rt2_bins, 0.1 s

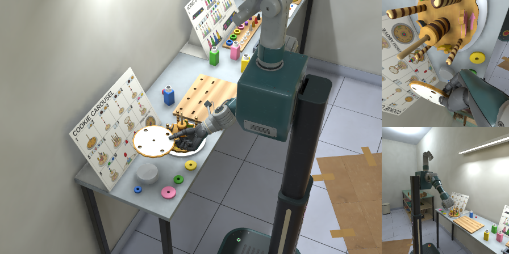R 400 -12 149, 73 66 17, 13 11 -99, 0, tips 15 35 125, 17 52 125, 7 45 63, -10 43 56, -22 42 51. Base. Camera -202 1114 1530, 29 -63 -72, -92 -40 -2

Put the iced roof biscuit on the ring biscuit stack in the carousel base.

0 124 113 137 128 128 123 255 128 128 128 128 128 128 128 128 128 128 128 128 128 128 128 128 128 128
